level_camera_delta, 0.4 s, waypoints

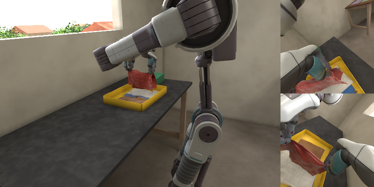R -91 358 1550, 0 100 0, -51 0 -86, 0, tips 18 43 152, 27 59 153, 6 63 153. L 77 360 1454, 0 100 0, -51 0 -86, 0, tips 20 -45 153, 30 -61 154, 6 -59 152. Base. Camera 565, -1 35 94, 100 3 0

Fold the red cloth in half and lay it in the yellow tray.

R499504498t506520493i502486494m500495498 L499503498t504476491i499516493m500504498 B500500500
